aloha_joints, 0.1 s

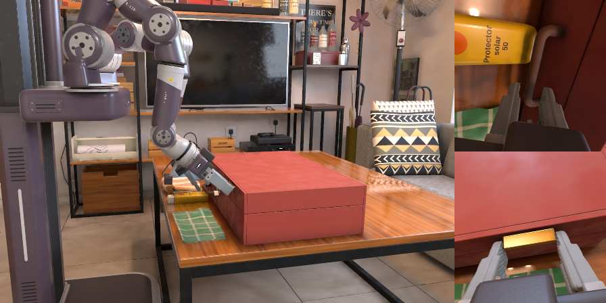R joints 11 20 95 73 -11 -57 -2, 403 -221 133, 75 1 -66, 1 -100 0, 60. L joints -41 68 21 108 30 -46 105, 377 17 76, 54 1 -84, 84 1 54, 26. Torso joints 634. Base. Camera 173 -1239 423, 22 96 -18, 97 -23 0
[-0.724, 1.188, 0.359, 1.888, 0.531, -0.807, 1.841, 0.27, 0.193, 0.352, 1.658, 1.279, -0.185, -0.991, -0.032, 0.64, 0.634, 0.000, 0.000, 0.000]

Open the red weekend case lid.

[-0.731, 1.140, 0.372, 1.945, 0.528, -0.825, 1.794, 0.30, 0.195, 0.335, 1.651, 1.297, -0.189, -0.976, -0.028, 0.53, 0.634, 0.000, 0.000, 0.000]
